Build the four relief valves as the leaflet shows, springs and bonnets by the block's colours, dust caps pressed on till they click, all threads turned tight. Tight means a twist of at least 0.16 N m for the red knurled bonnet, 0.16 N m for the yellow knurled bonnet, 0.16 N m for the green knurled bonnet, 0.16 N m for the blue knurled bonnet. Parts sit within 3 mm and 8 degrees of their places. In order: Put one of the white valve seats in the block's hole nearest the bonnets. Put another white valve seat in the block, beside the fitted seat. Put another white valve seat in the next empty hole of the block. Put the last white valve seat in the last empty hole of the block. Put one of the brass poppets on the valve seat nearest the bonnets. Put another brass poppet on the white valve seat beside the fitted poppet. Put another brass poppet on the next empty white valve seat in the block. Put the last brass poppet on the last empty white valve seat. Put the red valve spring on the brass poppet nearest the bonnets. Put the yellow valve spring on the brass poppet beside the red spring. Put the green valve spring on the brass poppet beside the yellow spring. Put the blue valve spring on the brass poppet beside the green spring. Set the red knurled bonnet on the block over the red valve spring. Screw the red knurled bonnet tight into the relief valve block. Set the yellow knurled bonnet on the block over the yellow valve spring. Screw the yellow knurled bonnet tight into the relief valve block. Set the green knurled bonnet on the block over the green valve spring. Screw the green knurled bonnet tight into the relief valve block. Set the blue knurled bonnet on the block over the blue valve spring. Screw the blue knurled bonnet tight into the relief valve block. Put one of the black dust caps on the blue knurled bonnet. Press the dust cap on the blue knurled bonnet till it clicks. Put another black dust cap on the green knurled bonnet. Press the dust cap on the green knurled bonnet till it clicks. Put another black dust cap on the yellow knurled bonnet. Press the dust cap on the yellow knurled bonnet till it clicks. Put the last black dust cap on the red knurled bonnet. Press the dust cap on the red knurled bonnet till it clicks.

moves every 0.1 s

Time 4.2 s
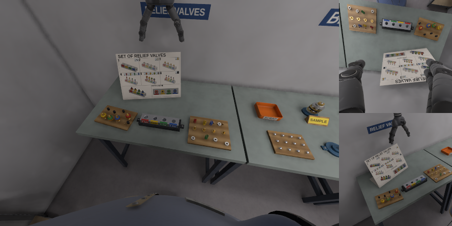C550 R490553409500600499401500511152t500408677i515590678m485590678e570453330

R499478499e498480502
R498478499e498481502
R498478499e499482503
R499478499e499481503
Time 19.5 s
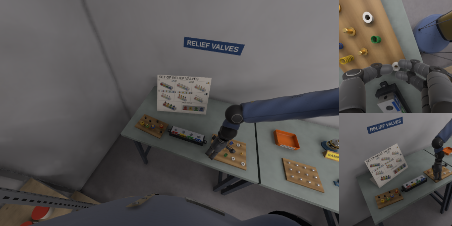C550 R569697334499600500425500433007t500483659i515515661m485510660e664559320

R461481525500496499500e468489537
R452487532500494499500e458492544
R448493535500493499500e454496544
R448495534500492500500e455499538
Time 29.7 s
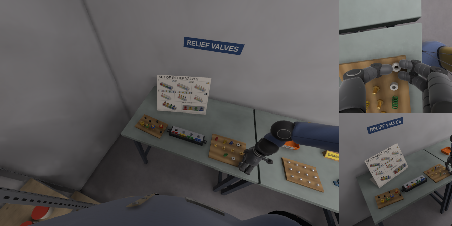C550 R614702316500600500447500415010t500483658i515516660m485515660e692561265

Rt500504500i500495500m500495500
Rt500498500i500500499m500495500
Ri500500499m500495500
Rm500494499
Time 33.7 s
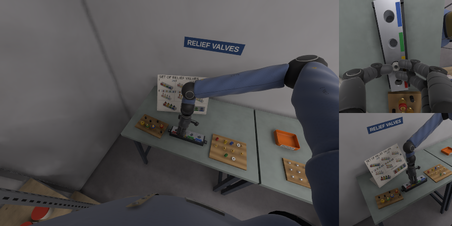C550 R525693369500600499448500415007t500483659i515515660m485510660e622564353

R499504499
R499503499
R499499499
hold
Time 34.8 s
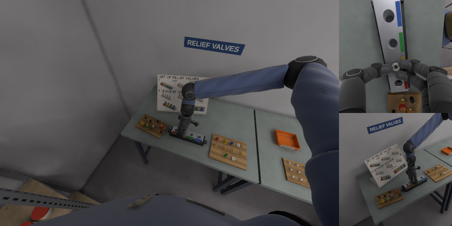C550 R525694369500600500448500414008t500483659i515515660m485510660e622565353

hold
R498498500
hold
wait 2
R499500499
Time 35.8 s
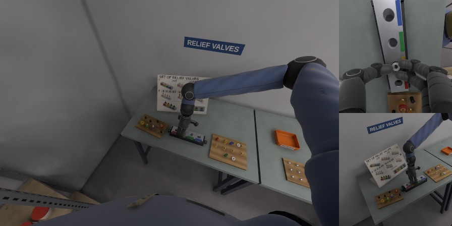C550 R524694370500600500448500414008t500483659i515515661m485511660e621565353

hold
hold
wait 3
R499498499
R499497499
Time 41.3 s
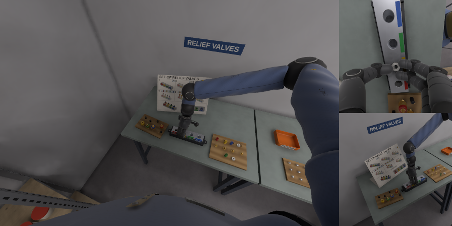C550 R525694369500600500448500415008t500483659i515516661m485511660e622565353

hold
R499500499
R499501499
R499502499
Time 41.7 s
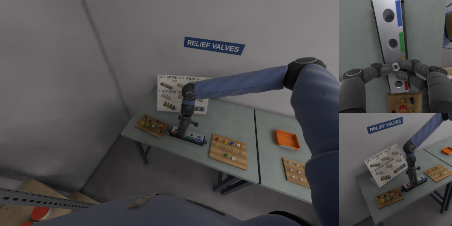C550 R525695369500600500448500414008t500482659i515515660m485511660e622566353

R499502499
hold
R499499499
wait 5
Rt500501499i500499499
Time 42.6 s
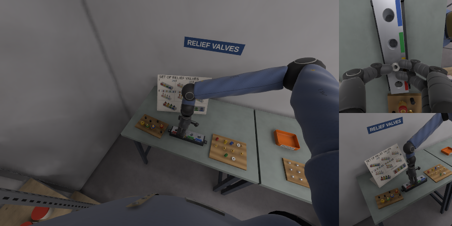C550 R525695369500600500448500414008t500482659i515515660m485511660e622566353

Rt500501500i500499500
Rt500498500i500502500m500502500
Rt500497500i500503500m500503500
Rt500495500i500505500m500505500
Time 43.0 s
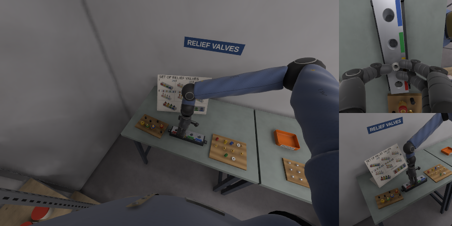C550 R525695369500600500448500414010t500481659i515516660m485512660e622566353

hold
Rt500497500
Rt500498500
R501496497t500499500
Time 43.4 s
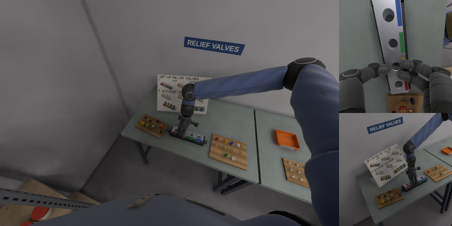C550 R525695369500600500448500414018t500477659i515520660m485516660e622566353

R505491495t500501500
R515490490500501500500t500502500i500499500m500503500
R529493481500503500500
R542497474500504500500
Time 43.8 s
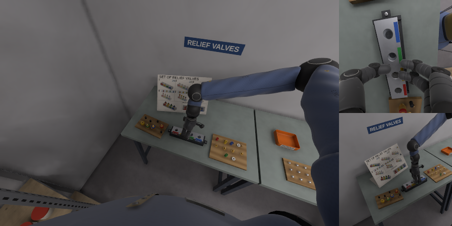C550 R534692363500600500446500416018t500479659i515519660m485518660e630564349

R549499470500505500500t500501500e549498467
R551501468500505500500e550496463
R552502468500505500500
R552501468500506500500
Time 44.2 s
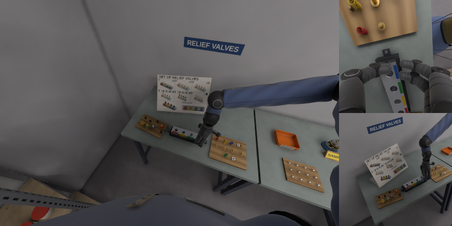C550 R556693351499600500440500420017t500479659i515519660m485519660e651563333

R552502468500506499500
R551501468499506499500e545496450
R552501468499506500500e543496444
R551501468500506500500e543496439
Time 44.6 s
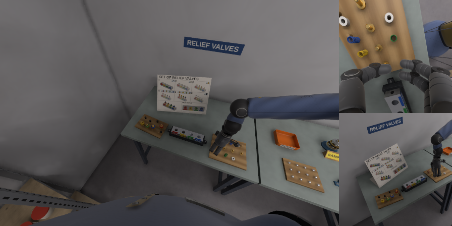C550 R579694337499600500433500426017t500479659i515519660m485519660e670562312

R549501470500505499500e538498440
R543501473500504499500e531497445
R535501478500503500500e524497451
R527500483500503500500
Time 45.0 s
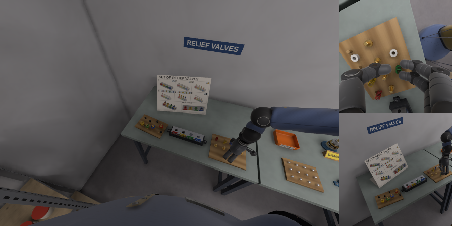C550 R596695327499600500429500430017t500479659i515519660m485519660e684561289

R519499488
R511499492
R506499495
R502499497
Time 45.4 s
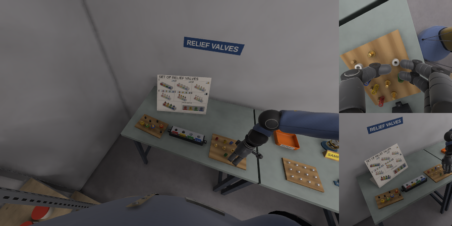C550 R601695324499600500428500431017t500479659i515519660m485519660e687560280

hold
hold
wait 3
R499504500
R499509500500500499500
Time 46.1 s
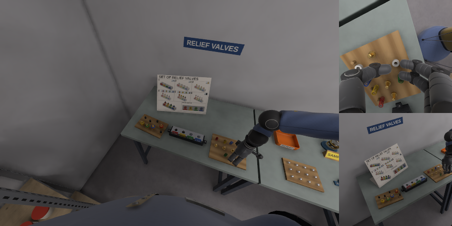C550 R601696324500600500428500431017t500479659i515519660m485519660e687561280

R499512500
R499513500
R499510499
R499506499500500500500
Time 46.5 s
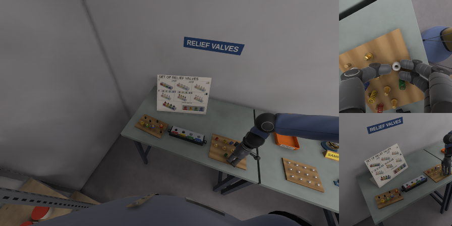C550 R602701325500600500428500431017t500479659i515519660m485519660e686564282

hold
hold
hold
Rt500505500i500495500m500495500
hold
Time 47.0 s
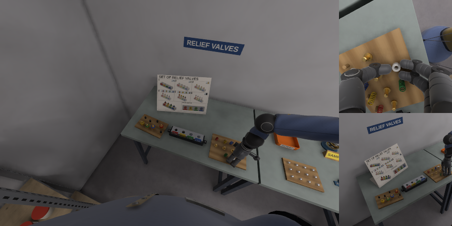C550 R602702325500600500428500431015t500480659i515518660m485518660e686564282

Rt500505500i500495500
Rt500504500i500495500m500495500
Rt500500499i500499499m500499499
hold
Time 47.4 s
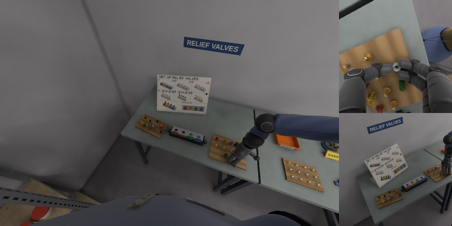C550 R602702325500600500428500431008t500484659i515515661m485514661e686564282

R499495499i500499498
R498486499t500501499i500498499m500499500e502491497
R490475504
R478468512500499500500
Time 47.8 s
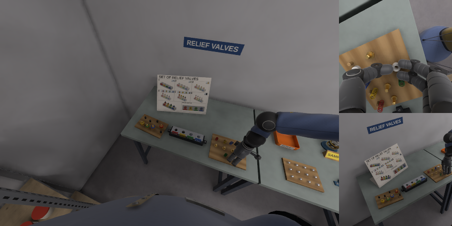C550 R600697325500600500428500431009t500483658i515515660m485514660e686561283

R465471521499497500500
R453483529499495500500e472495556
R446495533500494499500
R444500535500493499500
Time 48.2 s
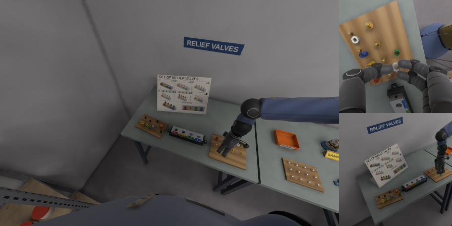C550 R582689337500600500432500426009t500483658i515515660m485514660e675559306

R444501534500492500500e458506557
R444501533500492501500e457504552
R445502532500493500500e455505549
R447502532501493500500e455507543
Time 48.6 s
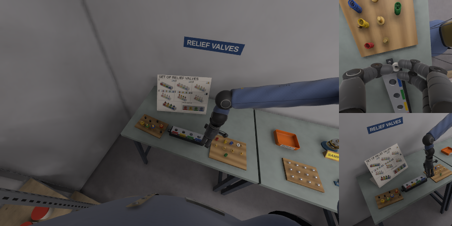C550 R559691351501600499441500419009t500483658i515515660m485514660e654561330

R451501529501494500500e459505536
R460501524501496500500e467504527
R469500519501497501500e475504518
R478500513500498501500
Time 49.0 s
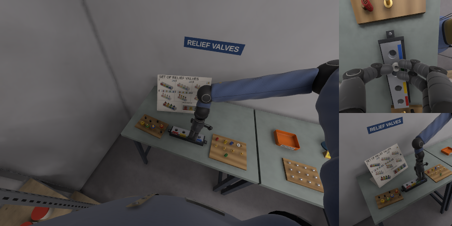C550 R542692362501600500447500415009t500483658i515515660m485514660e639562343

R485499507
R492499504
R495499502
hold
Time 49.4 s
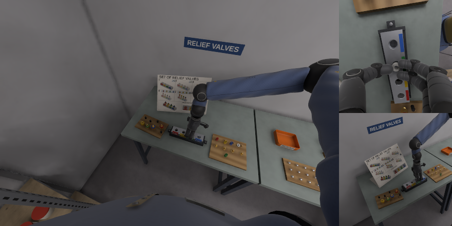C550 R538692365500600499448499415009t500483658i515515660m485514660e635563346

hold
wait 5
R499500499
R499502499
R499504498501500500500
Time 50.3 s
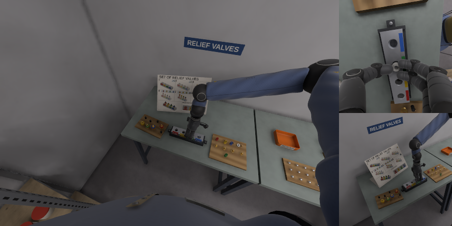C550 R538693365500600499448500415009t500483658i515515660m485514660e635564346

R499504499
R499505499
R499505499
R499503499
